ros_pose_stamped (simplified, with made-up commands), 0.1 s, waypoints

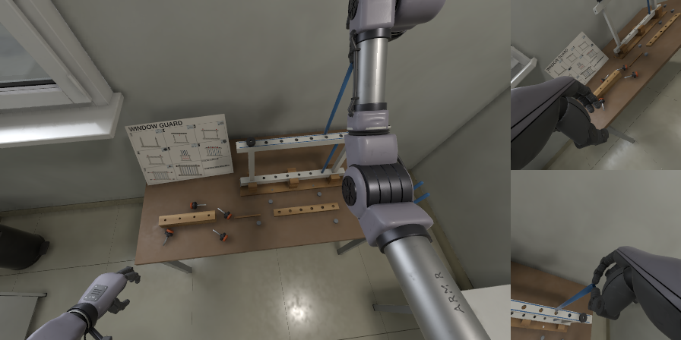R 720 -319 623, 0 0 -100, 97 -26 0, 0, tips 15 35 109, 22 55 110, 5 45 63, -12 43 55, -28 40 51. L 288 345 263, 0 -1 -100, -97 26 0, 41, tips 15 -19 124, 23 -74 125, 5 -75 126, -11 -40 66, -27 -38 59. Base. Head -6 60. Camera 226 -7 990, 50 -6 -87, -11 -99 0
right_pose: {position: {x: 0.7202, y: -0.3187, z: 0.6227}, orientation: {x: -0.792, y: -0.610, z: -0.001, w: 0.000}}
right_gripper: {position: 0.0000}
right_thumb: {thumb_x: 0.0152, thumb_y: 0.0352, thumb_z: 0.1091}
right_index: {index_x: 0.0216, index_y: 0.0550, index_z: 0.1104}
right_middle: {middle_x: 0.0050, middle_y: 0.0449, middle_z: 0.0626}
right_ring: {ring_x: -0.0118, ring_y: 0.0427, ring_z: 0.0554}
right_little: {little_x: -0.0277, little_y: 0.0400, little_z: 0.0510}
left_pose: {position: {x: 0.2884, y: 0.3451, z: 0.2628}, orientation: {x: 0.609, y: -0.794, z: 0.003, w: 0.001}}
left_gripper: {position: 0.0408}
left_thumb: {thumb_x: 0.0154, thumb_y: -0.0188, thumb_z: 0.1240}
left_index: {index_x: 0.0229, index_y: -0.0742, index_z: 0.1251}
left_middle: {middle_x: 0.0050, middle_y: -0.0751, middle_z: 0.1256}
left_ring: {ring_x: -0.0113, ring_y: -0.0400, ring_z: 0.0656}
left_little: {little_x: -0.0271, little_y: -0.0376, little_z: 0.0592}
base: {forward: 0.0000, left: 0.0000, turn_left: 0.000}
head: {pan: -0.111, tilt: 1.046}

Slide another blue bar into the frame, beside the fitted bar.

right_pose: {position: {x: 0.7166, y: -0.3198, z: 0.6222}, orientation: {x: -0.792, y: -0.610, z: 0.001, w: 0.002}}
right_gripper: {position: 0.0006}
right_thumb: {thumb_x: 0.0202, thumb_y: 0.0533, thumb_z: 0.0987}
right_index: {index_x: 0.0206, index_y: 0.0391, index_z: 0.0998}
right_ring: {ring_x: -0.0115, ring_y: 0.0419, ring_z: 0.0560}
right_little: {little_x: -0.0275, little_y: 0.0401, little_z: 0.0509}
left_pose: {position: {x: 0.2886, y: 0.3448, z: 0.2627}, orientation: {x: 0.610, y: -0.792, z: 0.004, w: 0.003}}
left_gripper: {position: 0.0407}
left_thumb: {thumb_x: 0.0153, thumb_y: -0.0189, thumb_z: 0.1240}
left_index: {index_x: 0.0232, index_y: -0.0744, index_z: 0.1252}
left_middle: {middle_x: 0.0050, middle_y: -0.0756, middle_z: 0.1256}
left_ring: {ring_x: -0.0116, ring_y: -0.0399, ring_z: 0.0650}
left_little: {little_x: -0.0271, little_y: -0.0376, little_z: 0.0593}
base: {forward: -0.0001, left: 0.0000, turn_left: 0.001}
head: {pan: -0.108, tilt: 1.046}
